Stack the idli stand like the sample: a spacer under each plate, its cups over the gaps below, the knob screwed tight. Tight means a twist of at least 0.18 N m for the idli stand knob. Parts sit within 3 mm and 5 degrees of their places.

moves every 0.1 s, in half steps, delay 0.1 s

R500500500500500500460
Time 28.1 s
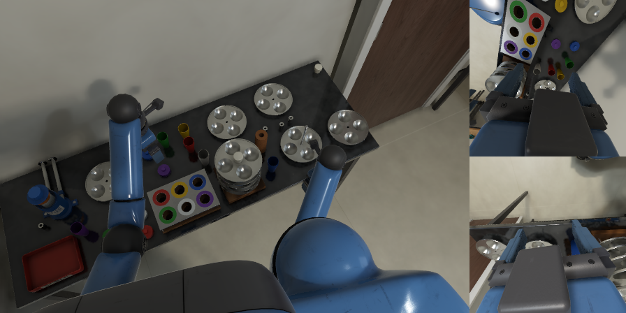C565 R563777356502600508414505450094e533736279 L429729367500600506434496575094e430699288

R498496504500500500460 L482506495504498502500
R496492512500500500460 L451518490508494504500
R495492513500500500460 L425526477515488507500
R496494505500500500460 L411528465519484509500
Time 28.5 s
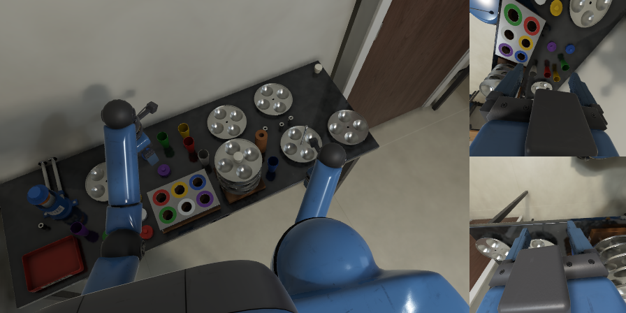C565 R563776358502600507414505450061e533735281 L420733364497599512431489571094e427705283

R497498500500500500472 L416518444521482509500
L430502425521482509500
L445492412523484508500
L456486406523484508500
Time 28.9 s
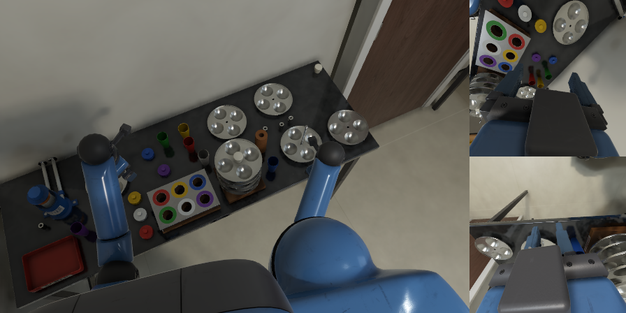C565 R562776359502600507414505450033e533735281 L404734349488595528424473559094e423720266

L459484404522482507500
L462484404522482507500
L462486404521484505500
L461488403522484504500
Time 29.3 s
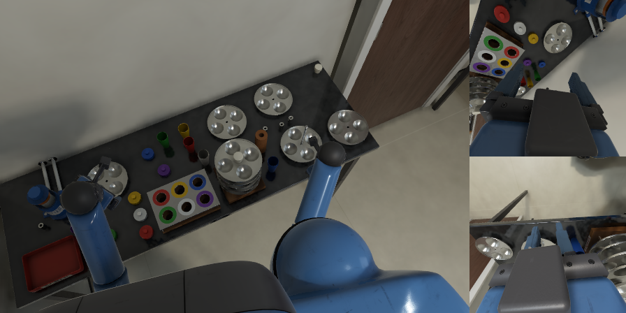C565 R562776358502600507414505450033e533735281 L395731328479588542419461542094e424731245

L462490404522484504500
L461490407522486504500
L465492419520488503500
L473494434517490503500
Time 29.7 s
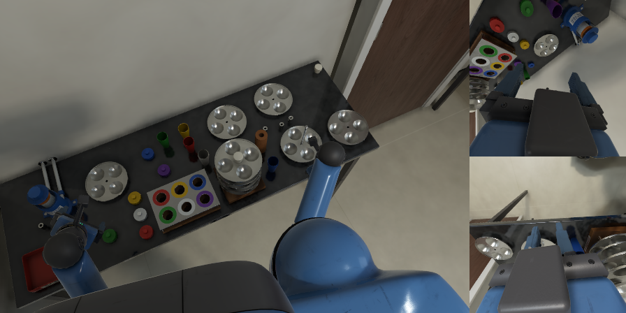C565 R562776358502600507414505450033e533735281 L386728306471578555416452525094e428736223

L483498458511492502500
L491500484
hold
hold
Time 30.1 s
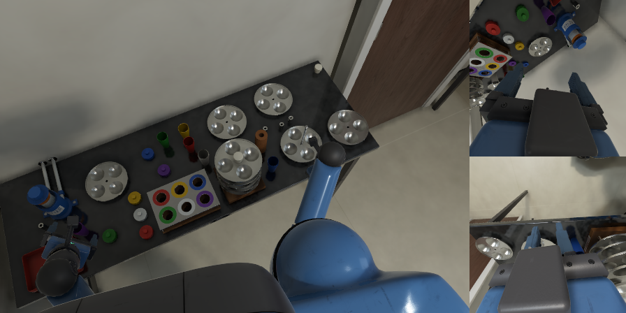C565 R562776358502600507414505450033e533735281 L385728302469576557416451521094e431737217

hold
hold
hold
R500498497
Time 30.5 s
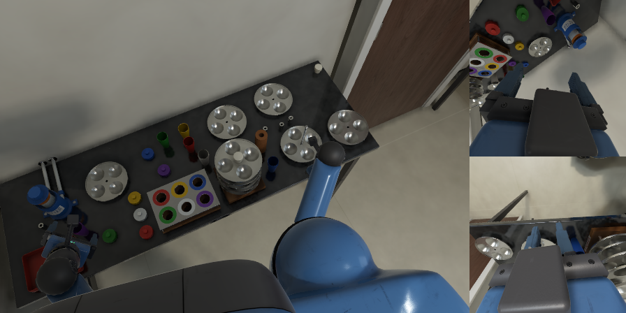C565 R562776358502600507414505450033e533735281 L385728303469577557416451521094e431737217

hold
hold
hold
B503499500
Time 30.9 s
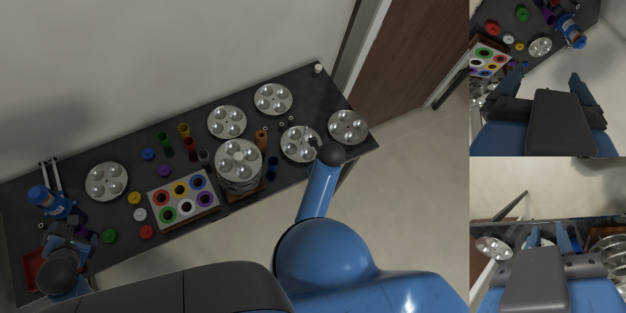C565 R562776358502600507414505450033e533735281 L385728303469577557416451521094e431737217

B510495500
R501500502 B519491500
B526488500
B529488500
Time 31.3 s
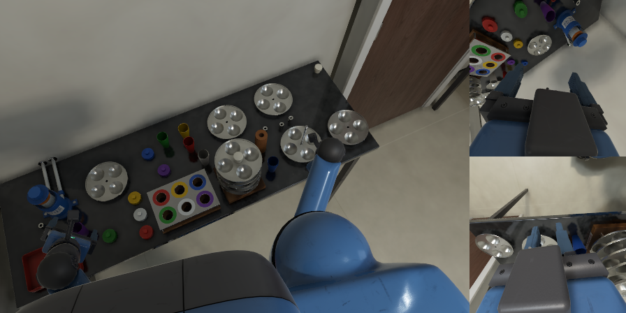C565 R562776367502600508414505450033e533735289 L384728311469576557416451521094e430737225

B526489501
B518492501
B508496500
hold
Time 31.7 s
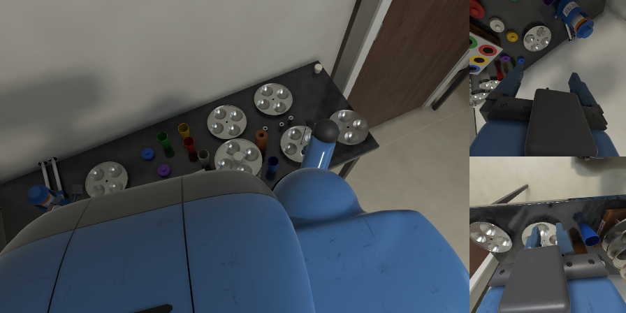C565 R561777377502600507414505449033e532735299 L383729322469577556415451521094e429737234

hold
hold
hold
hold
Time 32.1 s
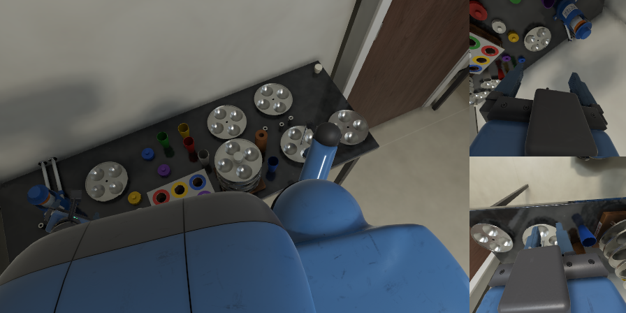C565 R561776374502600508414505450033e532735298 L384728318469576557416451521094e430737233

hold
hold
hold
hold
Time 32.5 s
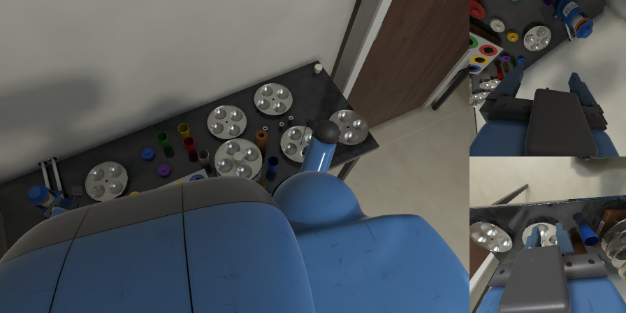C565 R561776376502600507414505450033e532735298 L383728320469577556416451521094e429737234

R469494497504502502500
R435494504509504506500
R419500528512504506500
R419506552513504508500
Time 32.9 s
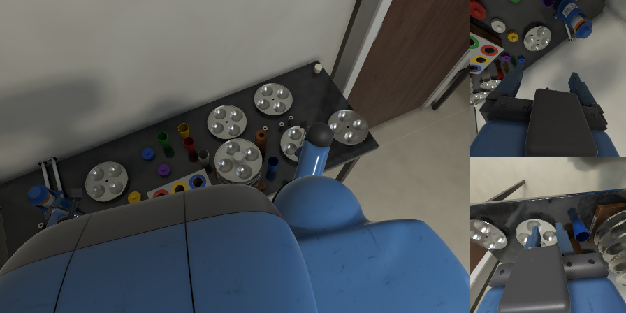C565 R548776379498599514412505452033e529736295 L383728319469577557416451521094e429737234

R433512574514504510500
R450518589515506511500
R466522597515506511500
R478524601515504511500
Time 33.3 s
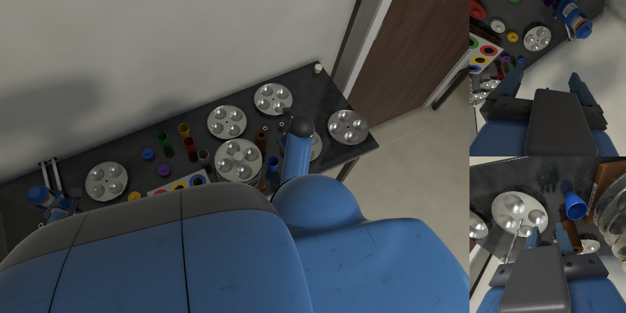C565 R538779396493597523410504456033e529734304 L383728319469577557416451521094e429737234

R488526604515504511500
R495526604515506511500
R503528598514504510500
R506530589513504508500
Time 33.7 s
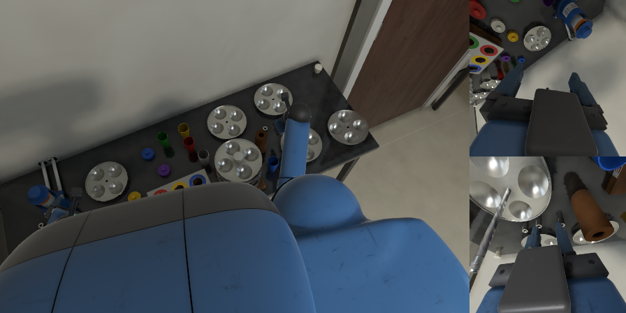C565 R536787420485593534409501459033e532729319 L383728319469577557416451521094e429737234

R507530566512504506500
R508526543508502504500
R505516521
R502504506
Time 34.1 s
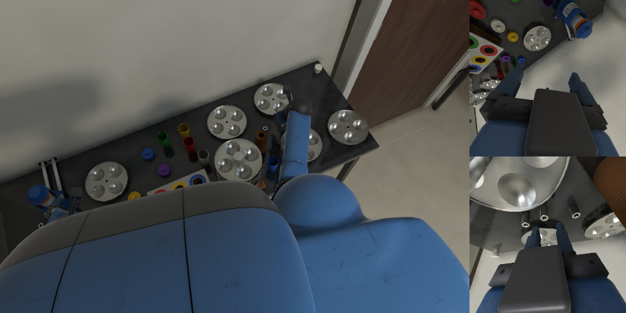C565 R537791428483591538408500460033e534724328 L383728319469577557416451521094e429737234

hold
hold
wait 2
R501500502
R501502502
